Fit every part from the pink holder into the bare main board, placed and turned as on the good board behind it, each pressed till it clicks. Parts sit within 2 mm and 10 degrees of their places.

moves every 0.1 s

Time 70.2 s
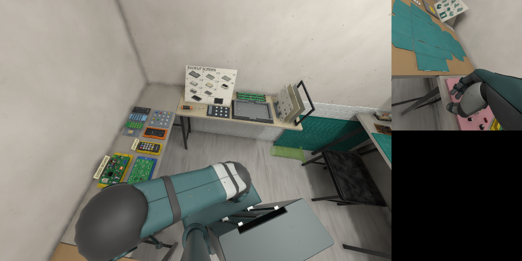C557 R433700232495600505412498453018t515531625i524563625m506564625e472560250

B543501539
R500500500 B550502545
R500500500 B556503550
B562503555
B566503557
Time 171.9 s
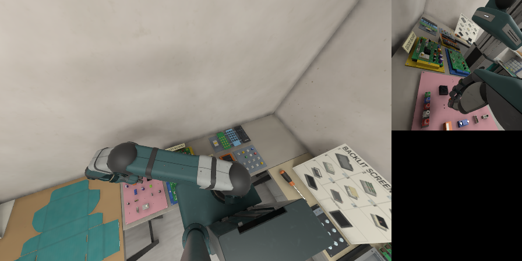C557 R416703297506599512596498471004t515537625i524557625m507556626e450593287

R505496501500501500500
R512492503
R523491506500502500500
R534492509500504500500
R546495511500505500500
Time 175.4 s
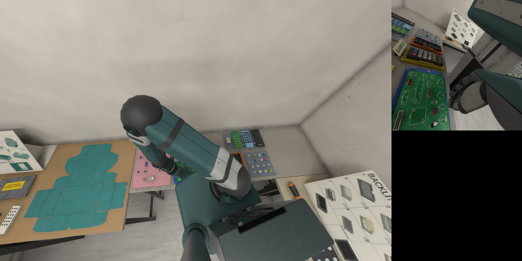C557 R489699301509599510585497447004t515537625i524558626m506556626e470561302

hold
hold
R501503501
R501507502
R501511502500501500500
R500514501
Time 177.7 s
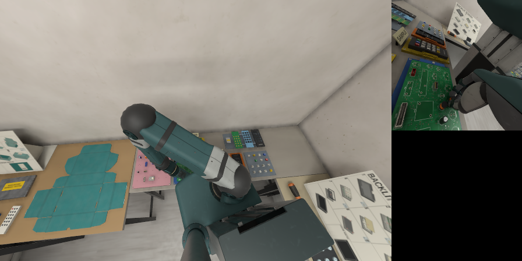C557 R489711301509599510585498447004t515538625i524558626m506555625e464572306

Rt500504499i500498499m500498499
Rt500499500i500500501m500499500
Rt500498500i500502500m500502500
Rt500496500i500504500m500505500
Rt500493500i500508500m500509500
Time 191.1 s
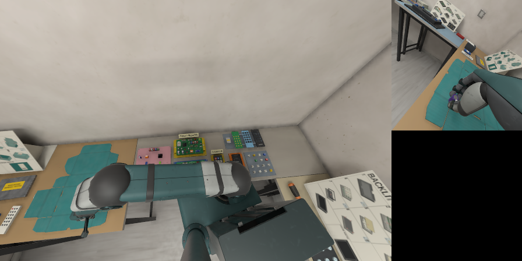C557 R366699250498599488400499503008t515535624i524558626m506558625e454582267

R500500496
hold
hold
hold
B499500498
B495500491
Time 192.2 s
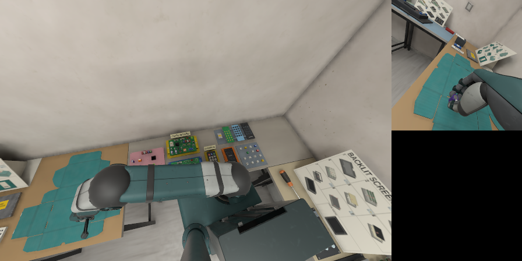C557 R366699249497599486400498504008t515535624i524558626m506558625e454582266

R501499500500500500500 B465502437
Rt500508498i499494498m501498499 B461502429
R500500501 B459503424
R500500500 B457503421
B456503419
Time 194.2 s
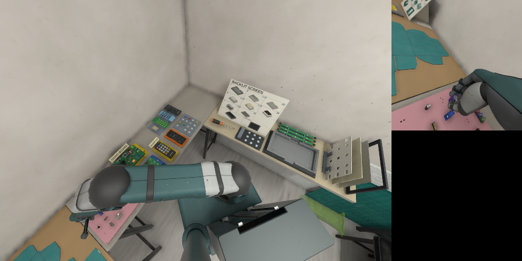C557 R366699248497599486400498504008t514535624i524558625m506558625e454582266

R501499500 B473501470
B466502463
B460502456
B455502449
R500500500 B451503443
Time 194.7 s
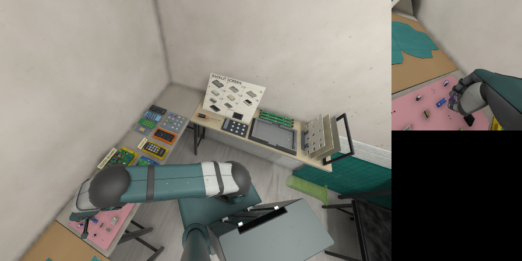C557 R366699249497599486400498504008t514535624i524558625m506558625e454582266

R500500501 B446503435
B442504431
B438504426
B435505423
B434505421
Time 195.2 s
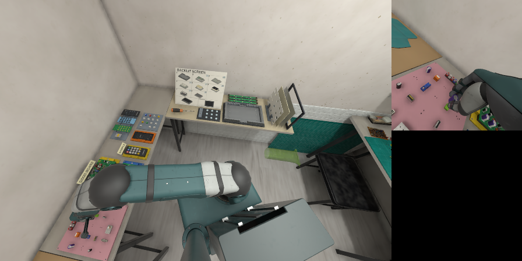C557 R366699249497599486400498504008t514535624i524558625m506558625e454582266

R500500501 B433505419
Rt503508498 B432505418
B432505417
B433505419
B435505421
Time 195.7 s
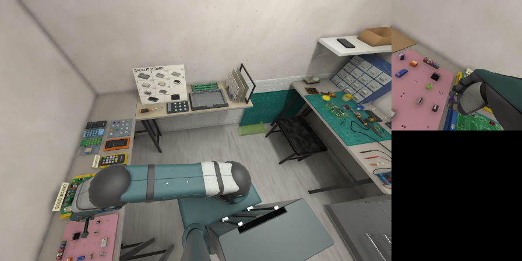C557 R366699249497599486400498504008t515535624i524558625m506558625e454582267

B437505424
B440505428
B444504434
B449504439
B454503445
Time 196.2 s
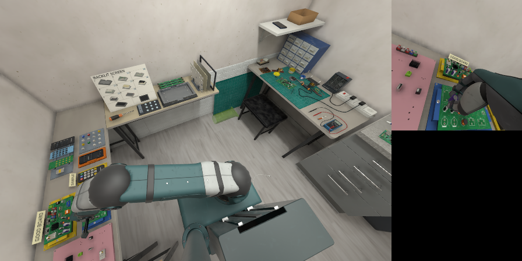C557 R366699249497599486400498504008t515535624i524558625m506558625e454582267

R500500500 B459502452
R500500499 B464502461
B470501467
B477501476
R500500500 B484501484
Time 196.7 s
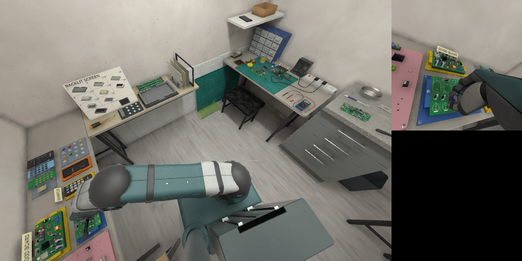C557 R366699249497599486400498504008t515535624i524558625m506558625e454582267

R500500499 B491501491
Rt501509498i498494498m500499500
hold
hold
hold
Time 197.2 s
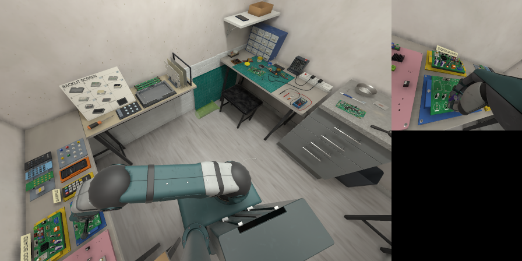C557 R366699248497599486400498504008t515535625i524558626m506559625e454582266

hold
hold
hold
hold
hold
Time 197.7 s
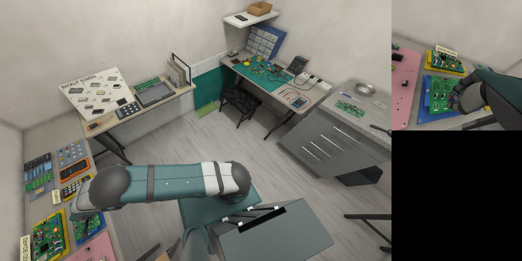C557 R366699248497599486400498504008t515535625i524558626m506559625e454582266

R498503501 B500500500
R496506502
R496511502
R497514502
R499516501
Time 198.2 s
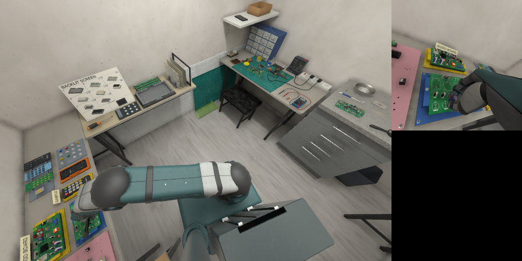C557 R365702249497599486400498504008t515535625i524558626m506559625e453586267

R499515500
R500512500
R500508500500499501500
R500504501
R501501500500500500500
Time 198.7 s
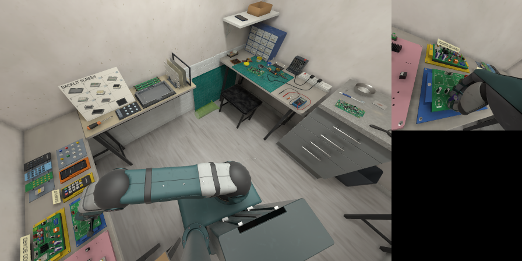C557 R365709249497599487400497503008t515535625i524558626m506559625e451591266

R500500500
hold
hold
R501500500
R501501500
R500502500
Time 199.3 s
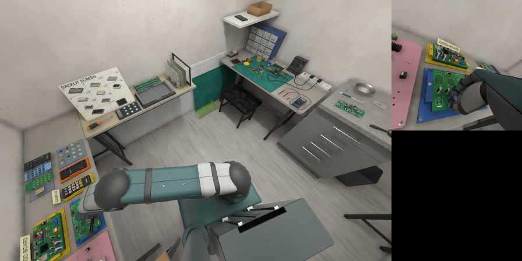C557 R365709249497599487400498504008t515535625i524558626m506559625e451591266

R500503500
R500503500
hold
R501501501
hold
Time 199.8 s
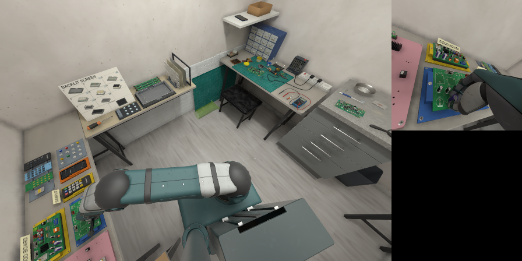C557 R365710249497599487400497504008t515536625i524558626m506559625e451592266

hold
Rt501506498i499495498
R500501500t500502500i500498500m500499500
Rt500499500i500501500m500501500
Rt500497500i500503500m500504500
Rt500495500i500505500m500506500
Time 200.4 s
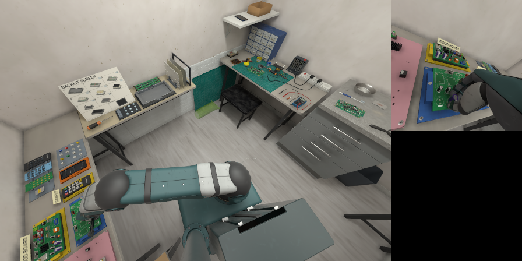C557 R364710249497599487400497504010t515534625i524559626m506559625e451592266

Rt500494500i500505500m500506500
Rt500496499m500506500
Rt500499499i500501499
R500499500m501503500
R500495500i500499500
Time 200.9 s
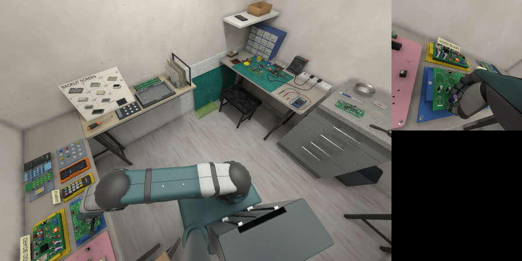C557 R365711249497599487400498504020t515530624i524564625m506566625e451592266

R500491500m501502501
R500488500m500500501
R500488500m500497501
R499491499m500496500
R498495498
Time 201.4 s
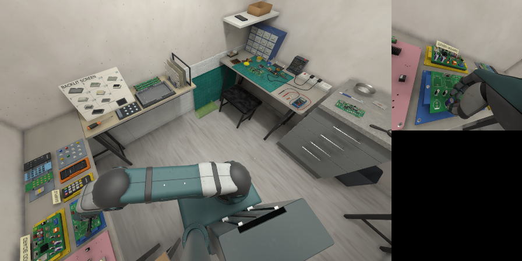C557 R365706249497599487400498504020t515530624i524564626m507566626e452588266

hold
hold
hold
Rt500503501i500494500m499494500
hold
Rt500504500i500493499m500494499
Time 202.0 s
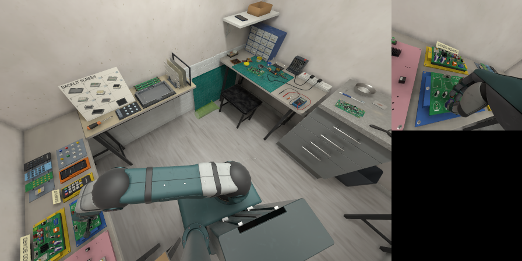C557 R364705249497599487400498504012t515532625i524559626m506559626e452588266

Rt500506500i500493500m500494500
Rt500506500i500494500m500494500
Ri500495500m500495500
R500501500t500506500i499496500m500496500
R500503500t500506500
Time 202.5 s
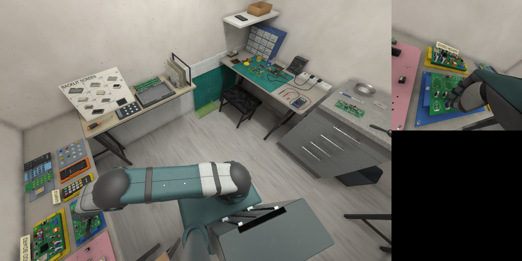C557 R364705249497599487400497504000t515539625i524552626m506551625e452588266

R500506500t501507498i499496499m500497499
R501507500t502515495i498492497m499493497
R501508500t502514494i498491497
R501508499t501508497i499495499m500496499
R500508499t501506498i499497499
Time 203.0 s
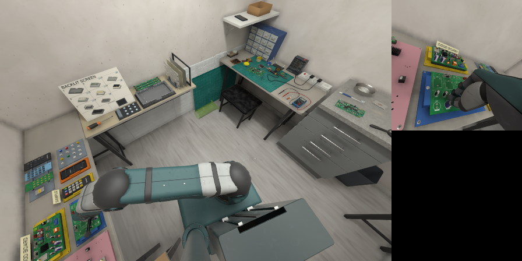C557 R363706249497599487400497504000t515541624i524548625m506548624e451589266

R500509500
R501509500
R502510499t501510497i499497499
Rm500498500
Rt501512496i499496499
Rt501513495i499496498m499498499
hold
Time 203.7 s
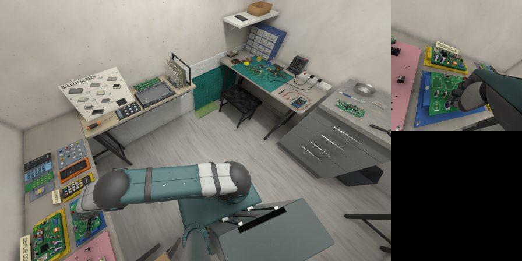C557 R363706249496599487400497504000t515540625i523548625m506547623e451589266

Rt501515495i498495498m499497499
R499501500500500500500m500496499
R500503500t502509497i499500500m500501501
R501505500500500500500t501497499i501509501m501510501
R501506500t500490499i502513501m500513501
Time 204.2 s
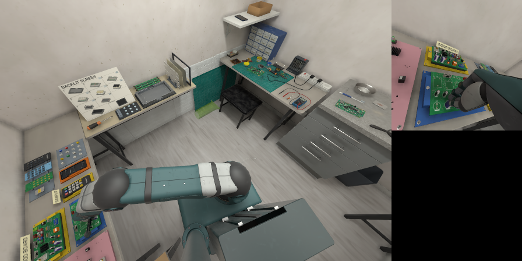C557 R364706249497599487400497503000t515541624i523550625m506549623e451589266

R500505500t500488500i501514500m501515502
R500502499t500486501i500510500m501517503
R501499499t499488502
R500494500t500495501m500503501
R501494500t500500501
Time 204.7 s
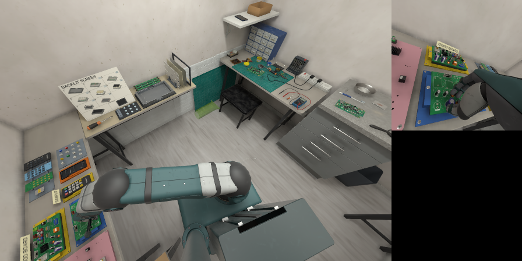C557 R364706249497599487400497503024t515527624i524564626m507568625e452589266

R500494500t500503500m500497500
R500495500
hold
hold
R500500500
hold
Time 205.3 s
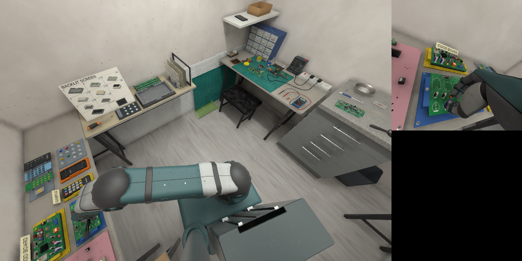C557 R364704249497599487400497503020t515529625i524564626m507565625e452587266

hold
Rt500496501i500506501m499496498
Rt500483502i498520502m498485486
Rt500469501i495532501m499478466
Rt500466499i495533498m500482459
Rt500473497i494523496m501493467
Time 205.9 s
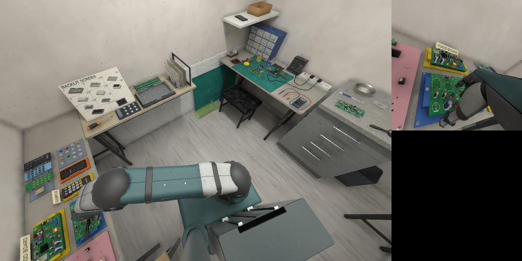C557 R364704249497599487400497503057t515498626i519598626m506542588e452587266

Ri495511496
Rt500493498m501500494
Rm500501496
Rm500501496
hold
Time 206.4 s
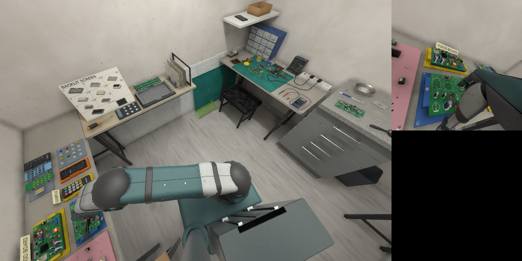C557 R364704249497599487400497503070t515488623i515601625m506543576e452587266

R500499500t500505501i500495500
R500495501501499500500t500512501i500489500
R498491504502498501500t500514501
R495488509505495502500t500512498
R492488516509492503500t500511492i500493489
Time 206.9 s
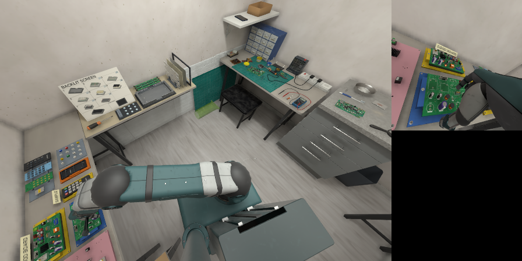C557 R362700252495600492400495498048t515503623i515590625m506544574e453585267

R488493525513487505500t501513484i501488482
R484498532518484507500t501511485i501489484
R482500538521481507500t501511489i501491491
R482500543524480507500t499503497i499501500
R484501544525481507500t500507498i501495498m500500498
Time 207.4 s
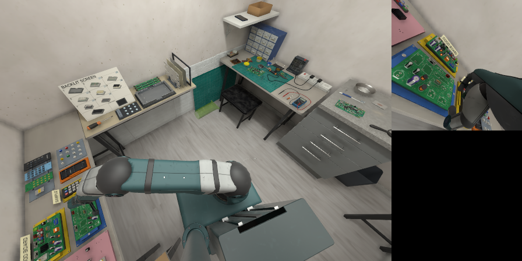C557 R353699272481595525407491464027t516518607i516576609m506544574e451588274

R486501543524482507500i501495499m501500500
R489501537521485505500i501498499m500500501
R492501530517489504500i500498500m500500501
R495500521512493503500t500498500i500498500
R497500513507495502500t500503499i501492498m500500498
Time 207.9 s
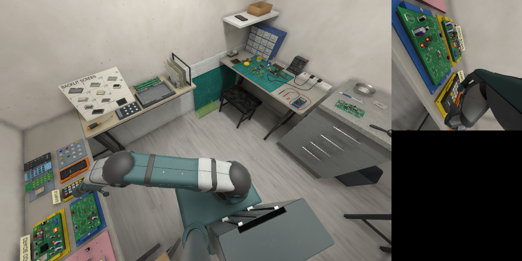C557 R348699288467582547418499443020t516522606i517571608m506544574e450592280

R499500507504498501500t500501500i500498500m500500499
Rt501507498i501494498m500500498
R500500501t500499501i499503501m500500501
R500500500
Rt500497501 B500500501
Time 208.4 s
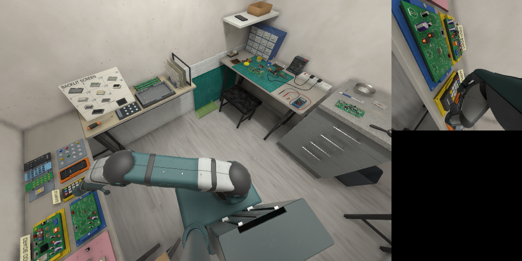C557 R348699289466581548419500442016t516525606i517569607m506544573e450593281

B500500510
Ri500501500 B500500527
R500500498 B500500546
R500500498500500500500 B500500558
R500500499 B500500562
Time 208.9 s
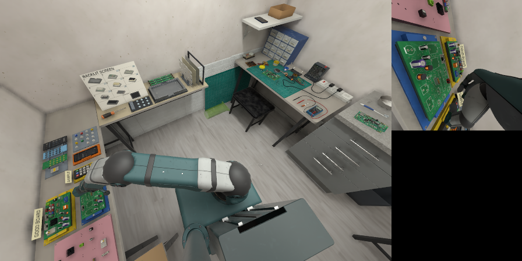C557 R348699289466581548419500442019t517523606i517571608m506544574e450593283

B500500558
B500500548
B500500530
R501499501 B499500512
R501499502 B493500498
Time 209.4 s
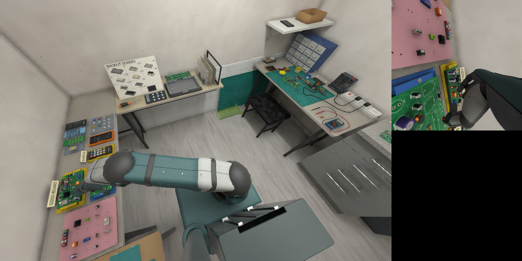C557 R348699289466581548419500442019t517523606i517571608m506544574e450593281

B483500491
B472500487
B462501484
B453501481
B446501478
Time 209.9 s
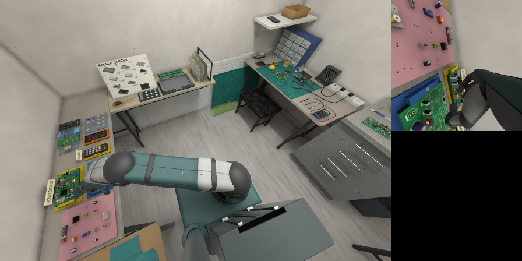C557 R348699289466581548419500442019t517523606i517571608m506544574e449592282

R500500500 B440501476
B435502473
B432502471
B431502471
B432502472
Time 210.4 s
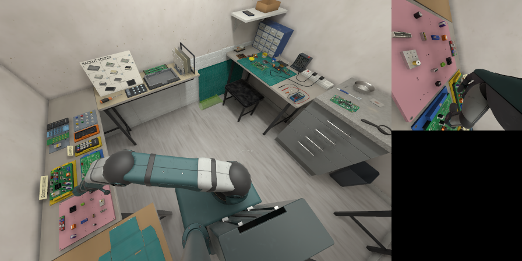C557 R348699289466581548419500442019t517523606i517571608m506544574e448593283

B434502473
B438501475
B444501478
B451501479
B460501482
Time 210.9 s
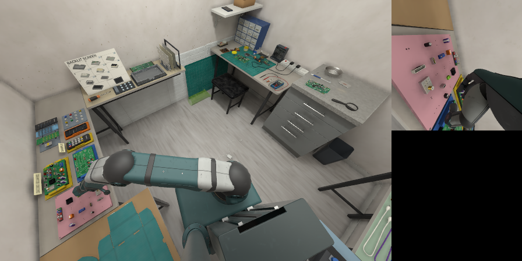C557 R347699289466581548419500442019t517523606i517571608m506544574e450593281

R500500500 B470500487
R500500500 B480500493
B490500496
hold
hold
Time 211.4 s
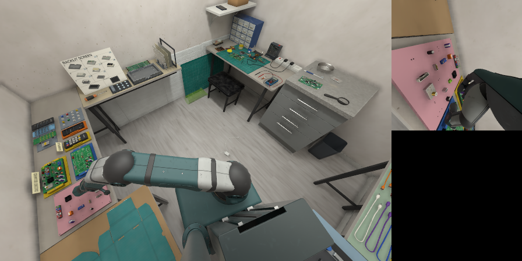C557 R348699289466581548419500442019t517523606i517571608m506544574e450593281

hold
hold
R502503497
R504508495
R504513494
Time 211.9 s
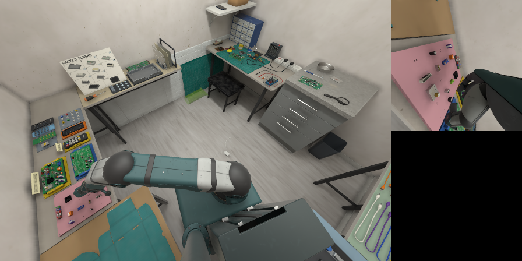C557 R348701288466581547419500442019t517523606i517571608m506544574e450593280

R502516496500500499500
R501518498
R501518499500500500500
R500514499
R500510500
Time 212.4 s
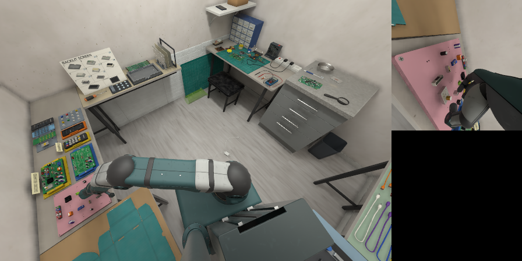C557 R349710287466581547419500441019t517523606i517571608m506544574e448600280

hold
R500502500
hold
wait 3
R501499500
R501499499
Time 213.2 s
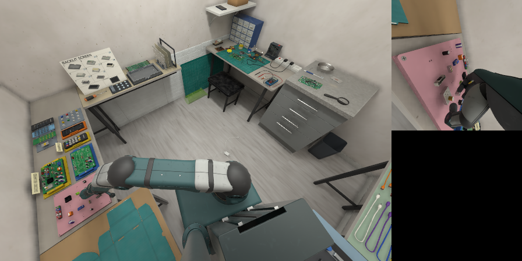C557 R349711287466581547419500441019t517523606i517571608m506544574e448601280

R500499499
hold
hold
hold
R500506500
R500511500
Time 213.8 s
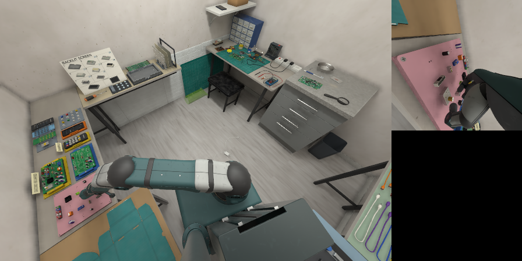C557 R349712287466581547419500441019t517523606i517571608m506544574e448602280

R500513500
R501511500
R501507500
R501505500
hold
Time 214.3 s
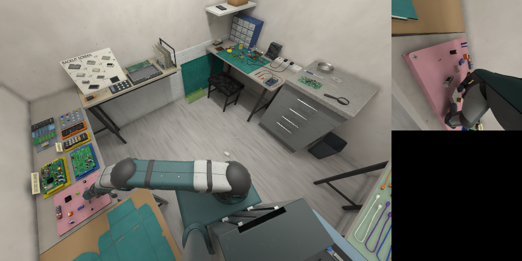C557 R349717287466581547419500441019t517523606i517571608m506544574e447606280

hold
hold
Rt501505500i501495500
hold
hold
Ri500495500
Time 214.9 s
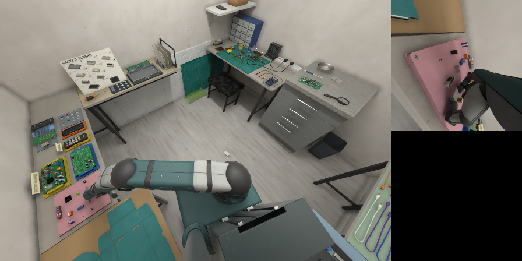C557 R349717287466581547419500441013t517527606i518567608m506544574e448607280

Rt500498500i500495500
Ri500499499
R500500500t500501498i501498498m500500497
Ri501498498
Rt500504499i500496499m500500497
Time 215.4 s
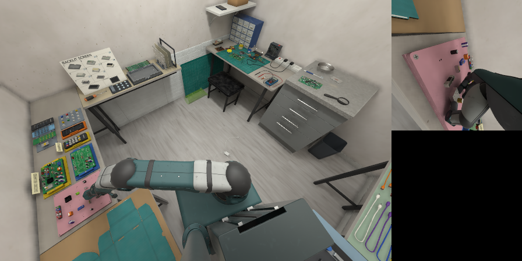C557 R349717287466581547419500441012t518527606i518564607m506544572e448607280

Ri500496499m500500497
R500499500m500500497
R500498500t500503499i501495498m500500497
R500497500t500503499m500500497
R500496500m500500497
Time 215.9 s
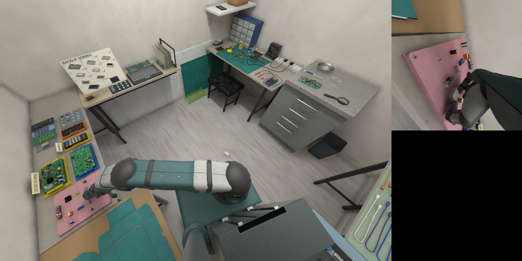C557 R349716287466581547419500441011t518528606i518564608m506544568e448606280

R500493500
R501488500m500500497
R501480500
R500473500
R502470498i501495498m500501498
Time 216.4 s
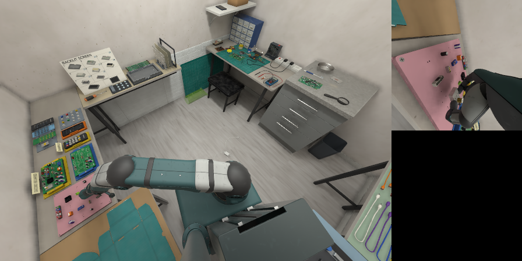C557 R349710287466581547419500441011t518528607i518564608m506544564e449599280

R507472494500499500500
R514480488500498500500
R522489481500497500500
R530496474500496500500
R539499469500495499500
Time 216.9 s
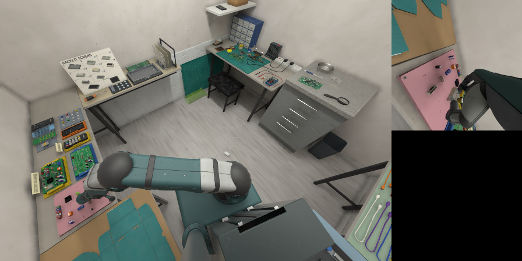C557 R358699278463581545422499438011t518528607i518564608m506545562e452585276

R545500466500494499500
R547500467500494500500
R542501472500494500500
R535501477500495499500
R526500484500496499500
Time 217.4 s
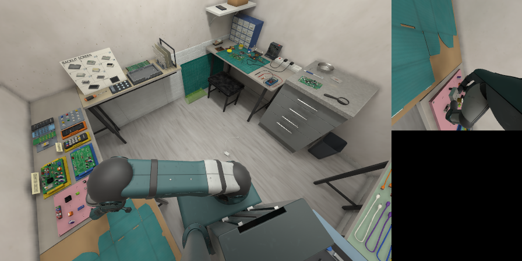C557 R380699263459581541429500430011t518528607i518564608m506545562e457575268

R518500490
R509500495500499500500
R503500498
R501500499
hold
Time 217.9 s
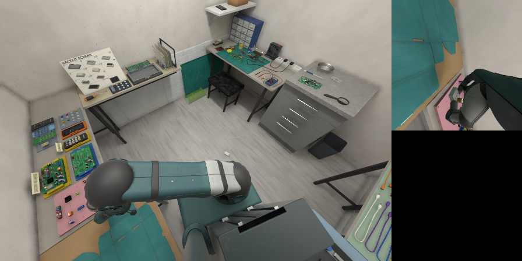C557 R385699260458581540431500428011t518528607i518564608m506545562e458573266

hold
B504500501
B517500501
B532500500
B542500500
